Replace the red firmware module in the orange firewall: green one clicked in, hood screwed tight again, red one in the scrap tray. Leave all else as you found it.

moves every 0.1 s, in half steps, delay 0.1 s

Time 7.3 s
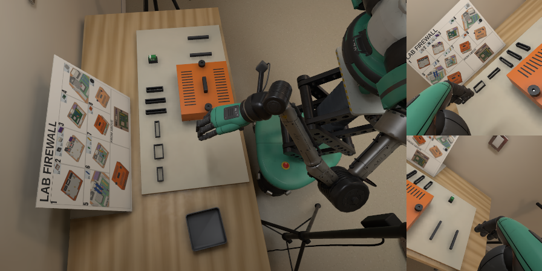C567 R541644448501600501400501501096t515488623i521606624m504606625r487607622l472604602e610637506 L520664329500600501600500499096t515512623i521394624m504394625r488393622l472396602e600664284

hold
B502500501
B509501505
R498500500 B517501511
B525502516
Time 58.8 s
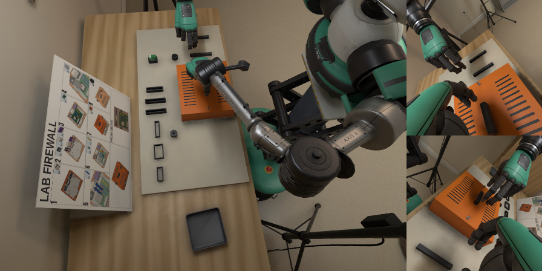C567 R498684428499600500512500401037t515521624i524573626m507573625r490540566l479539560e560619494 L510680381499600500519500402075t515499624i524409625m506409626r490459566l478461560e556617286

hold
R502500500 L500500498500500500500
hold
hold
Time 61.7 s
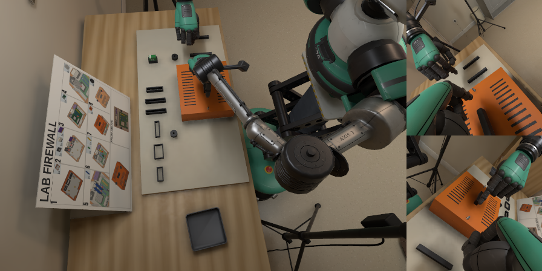C567 R498684428500600500512500401000t532556586i517554626m506545583r490542578l473540577e560618494 L511680382500600500512500401069t515512623i516399625m506456575r490459566l478461560e555619287

Rt495496497m500499494l504500493
Rt497497498i500495499l502501496
hold
hold
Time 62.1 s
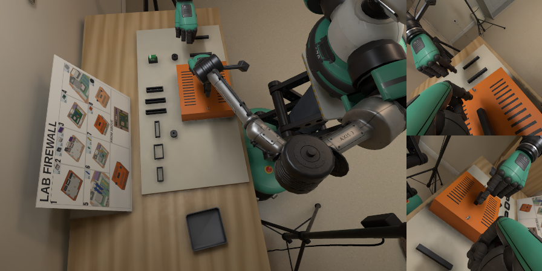C567 R498684428500600500512500401000t522545581i517550625m506543575r490540566l478539561e560618494 L511680382500600500512500401069t515512623i516399625m506456575r490459566l478461560e555619287

Ri500499500l500500499
L502504502t500490501i499505500
L504514503500502500500t500485501i499510500
L504522503t500492502i500502501m500500499
L502526502t500486502i500511501m500500497r500500498l500500498
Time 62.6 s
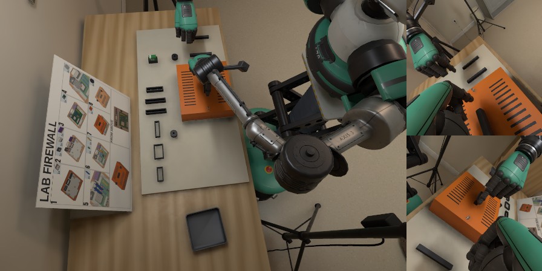C567 R498684428500600500512500401000t522544581i517548624m506543575r490540566l478539560e560618494 L511682383500600500511500401057t515503624i515405627m506456575r490459566l478461560e555619288

L502524500t500497500i500498499m501500500r500501500l501500500
L500518500t500500499i500501498m500500501
L500512500t500503498i500496497r500500501l500500501
Lt500492500i500503500m500500499r500499499l500500499
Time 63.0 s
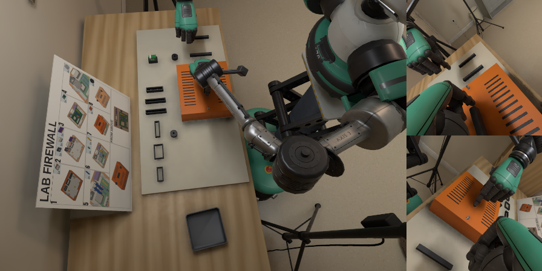C567 R498684428500600500512500401000t522544581i517547624m506543575r490540566l478539560e560618494 L511687383500600500511500401048t515496625i515409628m507457574r490460566l479461559e554622288

Lt499500500i500496499m500500501r500499500l500501500
Lt500499500i500501499m500500501l500500501
Lt500497500i500498499m500500501r500500501l500500501
Lt500497500i500503500
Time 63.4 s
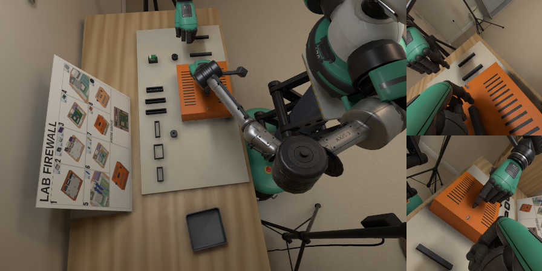C567 R498684428500600500512500401000t522544581i517547624m506543575r490540566l478539560e560618494 L511687383500600500511500401047t515495625i515408626m506457575r490459566l479461559e554622288

Lt500496500i500505500
Lt500497500i500504500
Li500503500
Lt500497500i500504500
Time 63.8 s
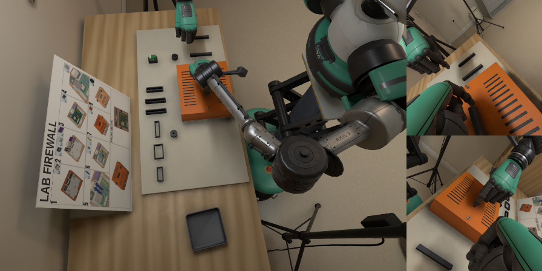C567 R498684428500600500512500401000t522544581i517547624m506543575r490540566l478539560e560618494 L511687383500600500511500401041t515490625i515413626m506457575r490460566l479461560e554622288

Lt500502500
Li500504500
Li500504500
Li500504500
Lt501491499i501509499m500500499r500500499l500500499
Lt501478498i502520497m500500497r500500497l500500497
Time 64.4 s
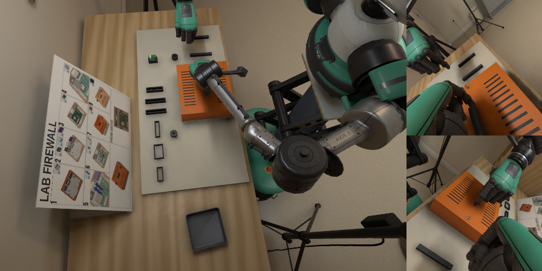C567 R498684428500600500512500401000t522544581i517547624m506543575r490540566l478539560e560618494 L511687383500600500511500401039t515492625i515418626m506457575r490460566l479461560e554622288

Lt502468494i503530493l501500497
L500496500i503530493m500500497r500500497
L500488500t502467493i503533492m500500497r500500497l501499497
L500474500m500500497
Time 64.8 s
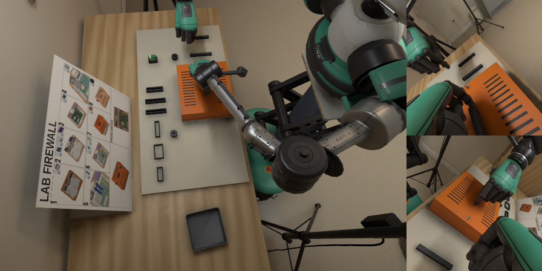C567 R498684428500600500512500401000t522544581i517547624m506543575r490540566l478539560e560618494 L511687383500600500511500401035t515488624i515420625m506456571r490460563l479461557e554622288

L500454500m500500497r500500497l500500498
L500440500m500500497r500500497l500500498e505472495
L502442500e505468497
L502454502m500500497r499499497l500499498
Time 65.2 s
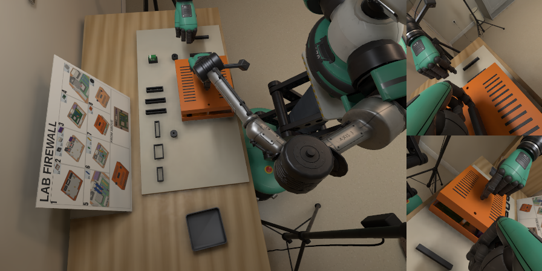C567 R498684428500600500512500401000t522544581i517547624m506543575r490540566l478539560e560618494 L511678383500600500511500401035t515488625i514420625m506456567r491460559l479460554e555619287

L500474500
L500488500m500500497
L500496500m500499498r500499499l500499499
hold
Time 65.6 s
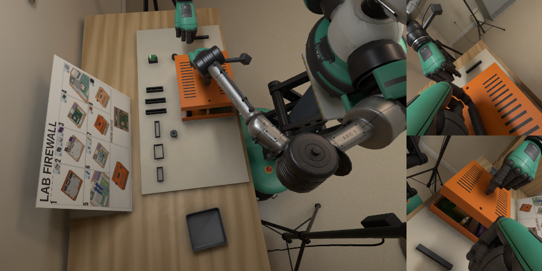C567 R498684428500600500512500401000t522544581i517547624m506543575r490540566l478539560e560618494 L511674383500600500511500401035t515488625i514420625m506456564r490459557l479459552e555616287

L500498498
L502496484t501468493m500499499r500499499
L506496464
L508498434
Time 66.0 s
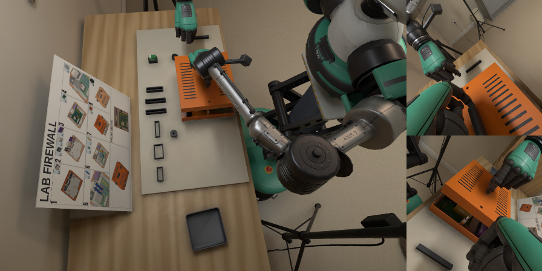C567 R498684428500600500512500401000t522544581i517547624m506543575r490540566l478539560e560618494 L512673381500600500511500401036t515488625i514420625m506455563r490458556l478458551e556616286

L512498409e548506437
L513498393500502498500e557506434
L513496389e560508439
L513496389e563510443
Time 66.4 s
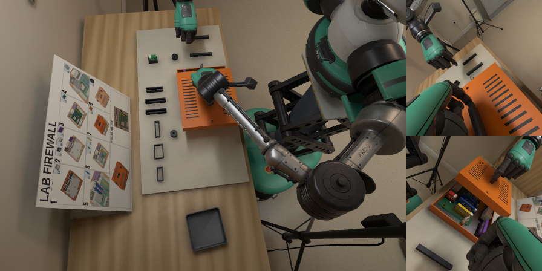C567 R498684428500600500512500401000t522544581i517547624m506543575r490540566l478539560e560618494 L514674361500600500510500401036t515488625i514420625m506455562r490457556l478458551e565618274

L513498389e567510448
L513500391e564510455
L513502393e560508463
L512514407498502498500
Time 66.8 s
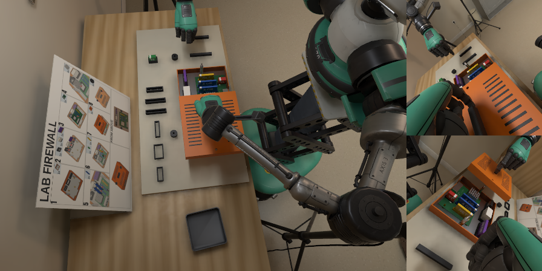C567 R498684428500600500512500401000t522544581i517547624m506543575r490540566l478539560e560618494 L516674338500600500510500400036t515488625i514420625m506455562r490457556l478458551e580620263

L510526425
L508550451
L504566472
L502574488498500500500
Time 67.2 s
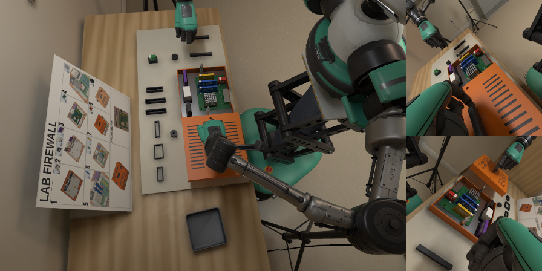C567 R498684428500600500512500401000t522544581i517547624m506543575r490540566l478539560e560618494 L518682324501600500509500400036t515488625i514420625m506455562r490457556l478458551e588623258

L501568496e491514505
L502548500
L502530500t500475496i504525495
L502514500t500492499i501509499
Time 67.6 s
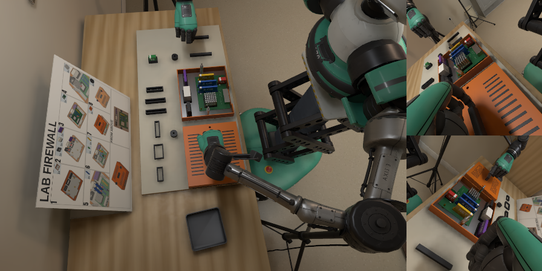C567 R498684428500600500512500401000t522544581i517547624m506543575r490540566l478539560e560618494 L518695323501600500509500400036t515488625i514420625m506455562r490457556l478458551e587627259

L500502500500498500500t500501500i500499500
Lt500501500i499499500
Lt500501500i500498500
Lt500501500i500498500
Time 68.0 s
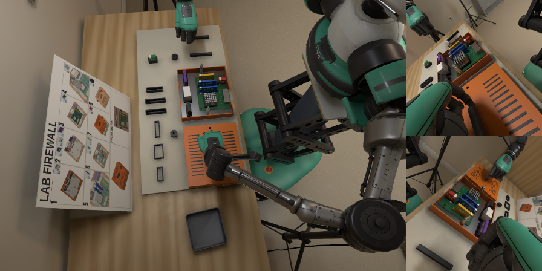C567 R498684428500600500512500401000t522544581i517547624m506543575r490540566l478539560e560618494 L518696323501600500510500401040t514491624i514418625m506455562r490457556l478458551e587627259

Lt500505500i500495500m500501502r500501501l500501501
Lt500507500i500492500m500502506r500503503l500501504
Lt500505500i501494500m500502507r500502506l500501503
Lm500501507l501501506
R503498492496502497500 L502488502m500500506r500500503l501501504
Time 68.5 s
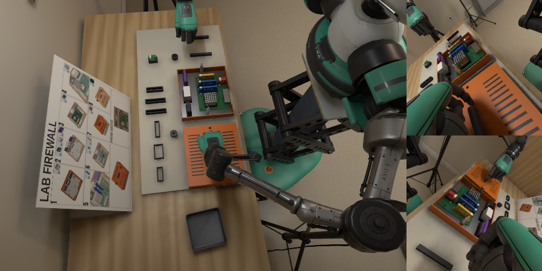C567 R498684428500600500512500401000t522544581i517547624m506543575r490540566l478539560e560618494 L518696323501600500510500401048t514497624i514410625m506457568r490460559l478460554e587627259

R511498481491502491500 L502466502r500500502l501501504
R519498469488500486500 L501446516499498504500t500495500i500506500m500500503r500500504
R522498461484500483500 L506436539501498508500t500489500i500511500
R525500457480500483500 L512440565502498512500t500489500i500512500
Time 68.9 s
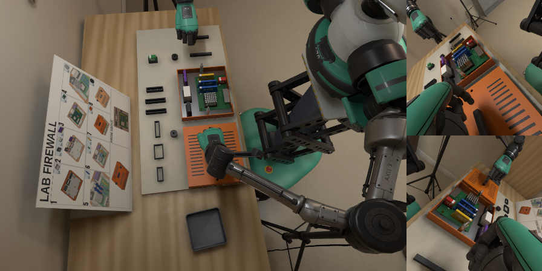C567 R500683424505600495511495401000t522544581i517547624m506543575r490540566l478539560e559619493 L518690324500600500511500401048t514497624i515411625m506457574r490460564l479461559e588626258

R525500455481500481500 L515454583503498517500t500489500i500512500e491482505
R525498453481500481500 L515472597503500519500t500490500i500511500e478484511
R525498455481500481500 L518490606503500519500t500491500i500505500e467490515
R525502457481500481500 L519500610503500519500t501500500e454492525
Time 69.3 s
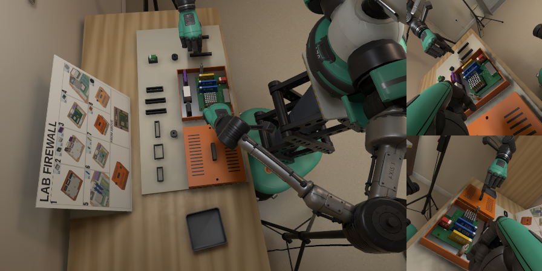C567 R506683414519597482509480402000t522544581i517547624m506543575r490540566l478539560e557622491 L520680341489599501512502401026t515483625i515427625m506457574r490460566l479461559e586622259

R525502457482500483500 L521502613503500519500t501494499i501510499m500499499r500500499e444492534
R523502459486500486500e493526493 L519502612505502519500t500499500i500503500m500499500r500499500e442490537
R522506465490500488500e497532495 L519504610505502517500t500494499i500505499r500499500
R519510471491500493500e499530496 L519508602504500515500t500499500i500497500r500500501
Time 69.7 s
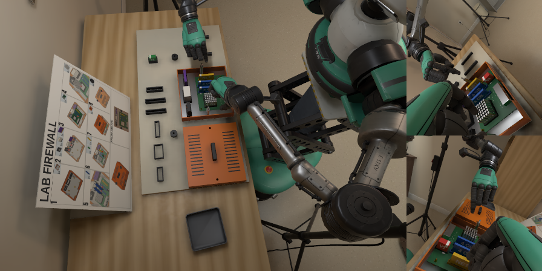C567 R511683404530591471506467406000t522544581i517547624m506543575r490540566l478539560e555626489 L524681364475597503511505401017t515477624i515434625m506456574r490460565l479461559e575620266

R516510474e499528496 L516512592502500514500
R514512478498500498500 L514518577502500510500
R511512481 L512522565501500506500
R508508487 L508524550501500504500
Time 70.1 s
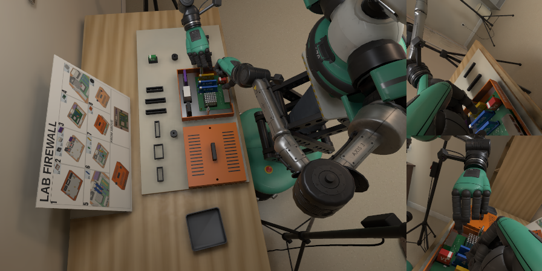C567 R515686398534588467505464407000t522544581i517547624m506543575r490540566l478539560e554631488 L527683384467594504510508401017t515476624i516431625m506456574r490460566l479461559e562622277

R505504495 L506522537
L505516523
R500500500 L502506510
hold
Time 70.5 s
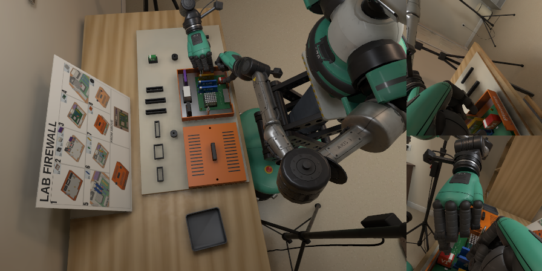C567 R516687397534588467505464407000t522544581i517547624m506543575r490540566l478539560e554632488 L529687393465594505510509401017t515476624i516431625m506456574r490460566l479461559e557627284

hold
hold
R504506490 L500510500
R509514481 L500520502498502500500t500493499i500506499m500501499r500500499
R512518476 L497528504t500499500i500501500m500501500r499500500
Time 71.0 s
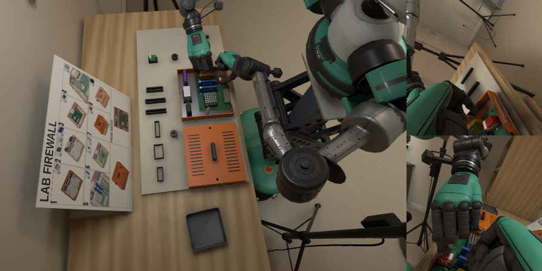C567 R516687396534588467505464407000t522544581i517547624m506543575r490540566l478539560e554632488 L528688393465594505510509401017t515476624i516431625m506456574r490460566l479461559e557628284

R509520479 L497532504t500496500i500503500
R504520488 L500528502t501486497i502513497m500500498r500500498l500500498
R501518496 L502520502t500499500i500501500m500499500r501500500l500500501
R500516498 Lt501490497i501510497m500500498r500500498l500500499
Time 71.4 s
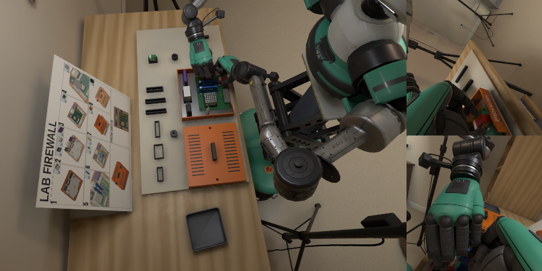C567 R518692392534588467505464407000t522544581i517547624m506543575r490540566l478539560e552634486 L528694394465594504509508401007t515469623i516437624m506457574r490460566l479461559e556631286

R500516500 L500504500t500507502i498492502m500500501r500500501l500500501
R500518502 Lt500508502i499494502
R502522502500500500500 Lt500509502i499492502
R502522502 Lt500503500i500498500
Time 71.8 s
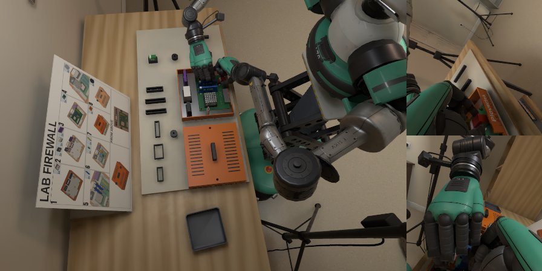C567 R518694392534588467505463407000t522544581i517547624m506543575r490540566l478539560e552636485 L528696394465594504509508401010t515471624i515435625m507457574r490460566l478461559e556632286

Lt500492500i500506500
Li500506500
Ri500502501 Li500505500
Lt500494500i501506500
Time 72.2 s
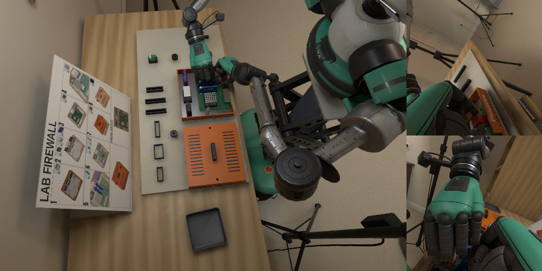C567 R518694392534588466505463407000t522544581i517547624m506543575r490540566l478539560e552636485 L528696394465594504509508401007t515469625i515438626m507457574r490460566l478461559e556632286

Lt500499500i501506500
L498498500500502500500t500500499
Ri499501500 Lt501487496i502511496m500500499r500500499l501500499
Lt502475491i503521491m500500497r500500497l501500497
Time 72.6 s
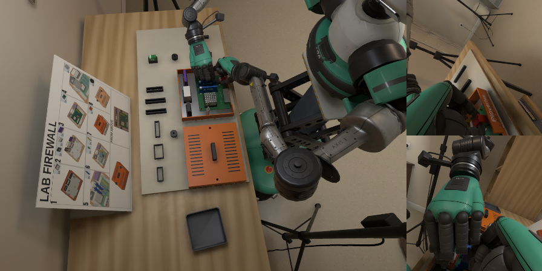C567 R518694392534588466505463407000t522544581i518548625m506543575r490540566l478539560e552636485 L528695394465594505509508401004t515468625i516441627m507457574r490460566l478461559e556632286

Ri499499500 L498500500t503468486i505528485
Ri499501500 Lm500500497r500500497l501500497
Lt504469486i506529485m500500497r500500497l501500498
Ri499500500 Lm500500497l500500498
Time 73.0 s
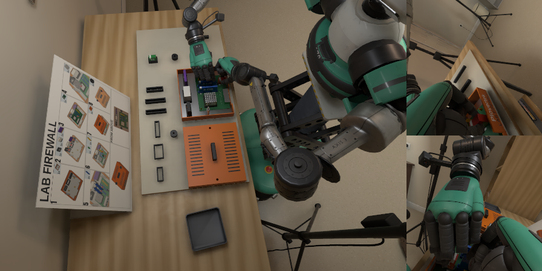C567 R518694392534588466505463407000t522544581i517547624m506543575r490540566l478539560e552636485 L528696394465594505508508401000t515465624i516442626m507456571r490460563l479461556e556632286

Ri499501501 Lm500500497r500500497l500500498
hold
Ri500499500 Lm500500497r500499497l500499498
Ri499501500
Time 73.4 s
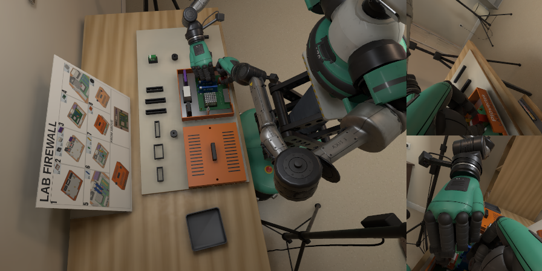C567 R518694392534588466505463407000t522544581i517547624m506543575r490540566l478539560e552636485 L528696394465594504508508401000t515465624i516442626m507456567r490460559l479461554e556632286

Ri499502500 Lm500500497l500499498
L496498501r499499499
Ri500501500
Lm500499498r500499499l500499499
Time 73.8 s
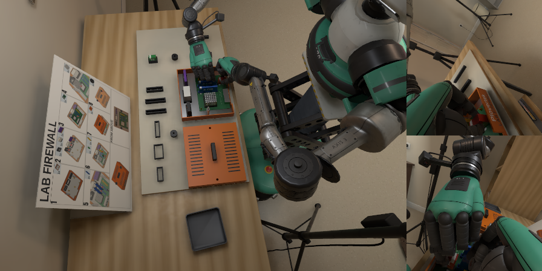C567 R518694392534588466505463407000t522544581i517548624m506543575r490540566l478539560e552636485 L528696394465594505508508401001t515465624i516442625m507456564r490459557l479460552e556632286

Ri499502501
Ri499500501
Ri499502501 Lr499499499
R502522502i500499500 L496494501
R502524502i500498499 L496490501
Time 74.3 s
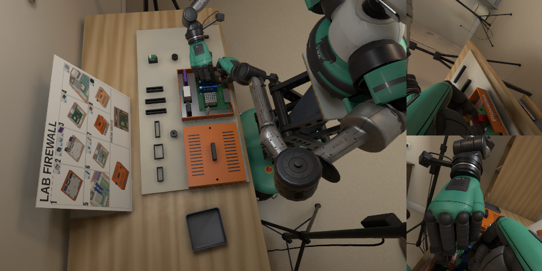C567 R518694392534588466505463407000t522544581i517548624m506543575r490540566l478539560e552636485 L528696394465594504508508401001t516465624i516442625m507455562r490458556l478459551e556632286

L496486501
R502526502i500497499 L498486500
Ri500499500 L498488500
Ri500498499 L498486500
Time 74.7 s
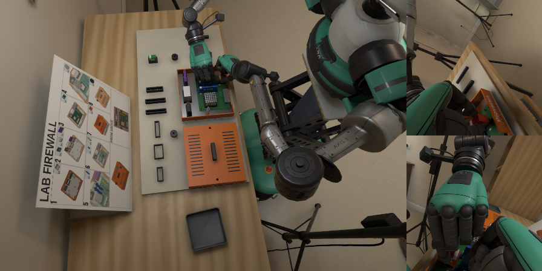C567 R518694391534588466505462407000t522544581i517546624m506543575r490540566l478539560e552636485 L528693394465593505508508401001t515465624i516442626m507455562r489458556l478459551e556630286

Ri501496498 L498480500
R501524504 L498474502
R501518504i500497499 L498474502e498476500
R501508506i500496499 L496476501
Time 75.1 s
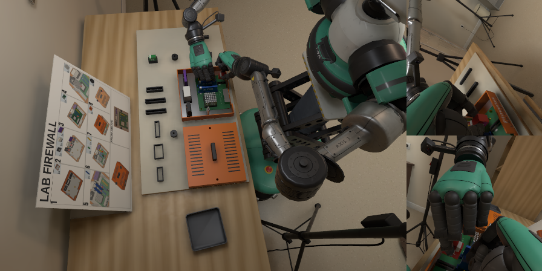C567 R518694391534588466505463407000t522544581i518546623m506543575r490540566l478539560e552636485 L528688394465594505508508401001t515465624i516442626m507455562r489458556l478459551e556628285

R499494508 L498484502
R494480511i501493497
R487468520i501495497
R481462531i500502500
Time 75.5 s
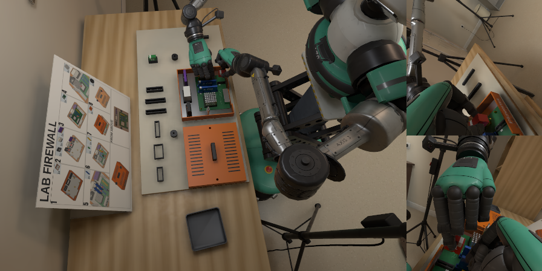C567 R517691393534588467505463407000t521544581i518541622m506543575r490540566l478539560e552635486 L528685394465594505508508401001t515465624i516442626m507455562r489458556l478459551e556625285

R473464542i499507503
R469466546i499506503
R472472540
R479480529
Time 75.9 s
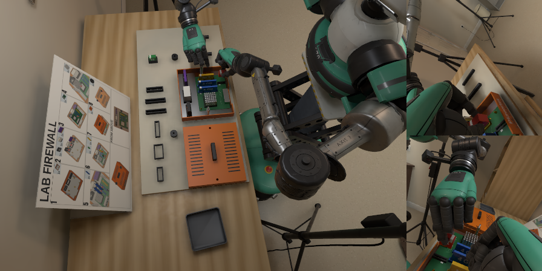C567 R511683402534588467505463407000t521544581i517548624m506543575r490540566l478539560e554633488 L528685394465594505508508401001t515465624i516442626m507455562r489458556l478459551e556625285

R489488517
hold
hold
hold
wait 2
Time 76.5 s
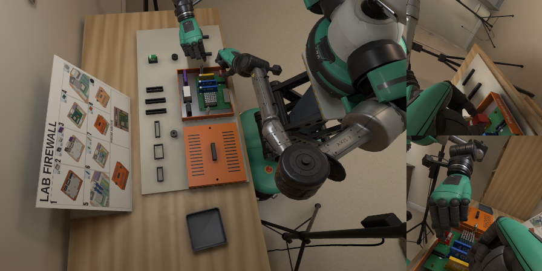C567 R509681405534588467505463407000t521544581i517548624m506543575r490540566l478539560e554632489 L528685394465594505508508401001t515465624i516442626m507455562r489458556l478459551e556625285

L500500498
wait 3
Rt499501502i499503501
Rt499498517i499517504m499501511
Rt496481538i500535504m499511532
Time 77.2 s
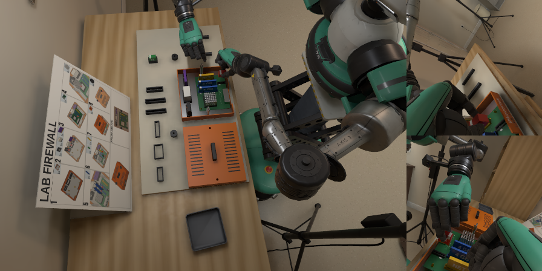C567 R509682405534588467505463407000t521544582i517550625m506543575r490540566l478539560e554632489 L528685394465594505508508401001t515465624i516442626m507455562r489458556l478459551e556625285

Rt495458540i503546500m499540547l501500500
Rt495448524i505536498m501559537
Rt498464506i504525495m501545516
Rt499481498i505512497m501527502 L502500500
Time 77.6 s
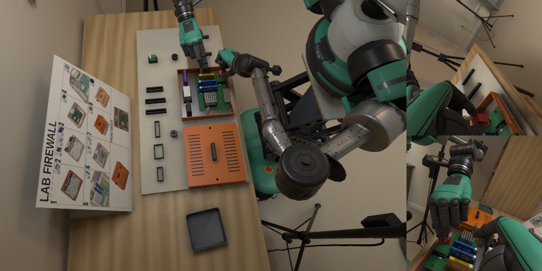C567 R509682405534588467505463407080t515499626i520597627m506590626r490540566l478539560e554632489 L528685394465594505508508401001t515465624i516442626m507455562r489458556l478459551e556625285

Ri503506498
hold
L500500500
R491496503t500508501i500492501m500495499 L497494493t503474489i505526488r500499500
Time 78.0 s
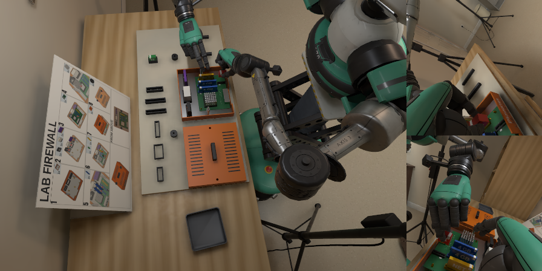C567 R509682405534588467505463407096t515488623i524605624m506606626r490540566l478539560e554632489 L528686394465594505508508401001t515465624i516442626m507455562r489458556l478459551e556625285

R479488507t500514501i500486501m500489499 L495482481t503477491i504523490
R462486512503502509500t500515501i500485501m500489500e484486487 L488470462500498500500t503479492i504521491
R446490520509502520500t500512500i500487500m500487500 L481464442503494496500t502480493i503520492
R438496523514502528500t500512500i500488500m500488500 L472468423503488492500t502482494i502519493
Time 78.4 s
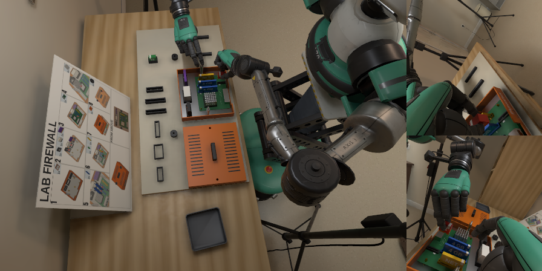C567 R503680407530590468506465407075t515503624i524590625m506595625r490540566l478539560e553631487 L526681388465594504509508401001t515465624i516442626m507455562r490457556l478459551e559622282

R434502522517504533500t500514500i500488500m500488500 L462480405502482488500i503518493
R434504522517504535500t500513500i500488500m500488500 L454492392502476486500t502483494i503517493
R434506524517504537500t500510500i500489500m500488500 L449498383503472482500
R434506524518504539500t500508500i500495500m500488500 L448500381503470482500i503516494e557498458
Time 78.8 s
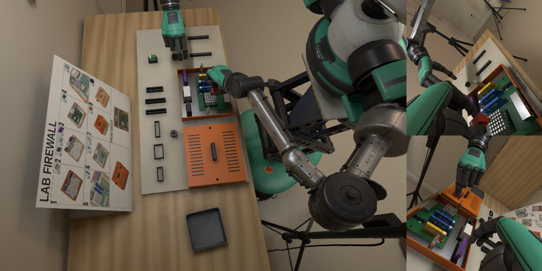C567 R488681412508597479511478403044t515518624i524575625m506579625r490540566l478539560e550628485 L518678367473596502524509403002t515465625i516442626m507455562r490457556l478459551e571620269

R434506524518504539500t500502500i500496500m500495500e495484495 L448502379501468482500t502484495
R438510523517504535500t500503500m500496500e493486493 L448502379499468482500
R442512521513502530500i500497500r500500499 L448502379499468482500
R449520518510502526500t500501500i500499500r501500500 L446502378497468483500
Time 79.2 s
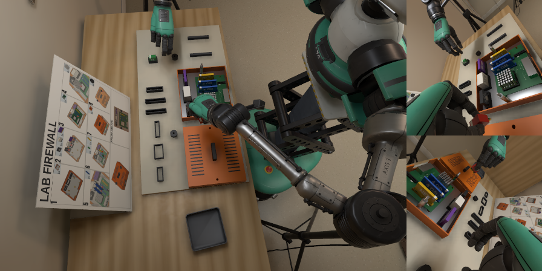C567 R473682418481598491512493401032t515523624i523569625m506570625r490540566l478539560e549626484 L507678341486599499546505412002t515465625i516442626m507455562r490457556l478459551e582620262

R455526517509502520500r501500500 L446502378496468485500
R461532514506502511500i500501500r500500501 L450502381496468485500
R468536509r499500500 L454506381494464485500
R474538508500500502500 L458506380492460487500e500494500
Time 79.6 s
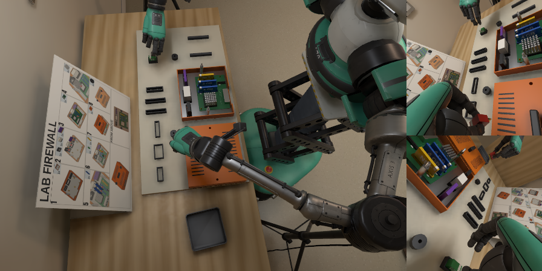C567 R463688421470595497511500401030t515524624i523569625m506569625r490540566l479539560e547628481 L497679316499600496566498425002t515465625i516442626m507455562r490457556l478459551e586621259

R479534507 L464508381491456491500e500490500
R487524506 L471508384489452492500e504492499
L477510385489448494500t503484495e504494499
R500502500 L479514385486446496500e500496500
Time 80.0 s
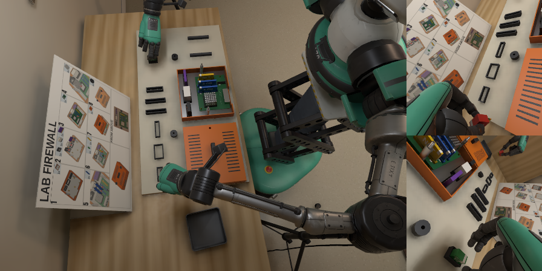C567 R459695423470595496511500401030t515524624i524569625m506569625r490540566l479539560e544632477 L490681290509599492587488452002t515465625i516442626m507455562r490457556l478459551e586620259

L482514384486446498500i502516494e496496501
L481514386484446498500
L481512390484446500500
L484512406484454500500
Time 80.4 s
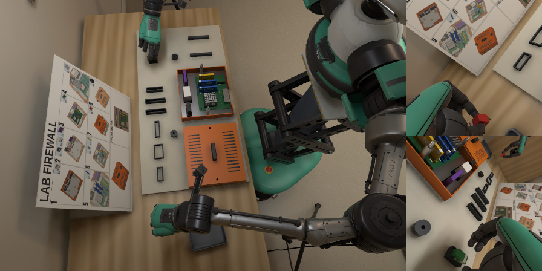C567 R459695423469595496511500401030t515524624i524569625m506569625r490540566l479539560e544632476 L486684265516598488598483491002t516465625i516442626m507455562r490457556l478459551e586619260

L488508431488468500500
L492504462492482501500
L496500485
hold
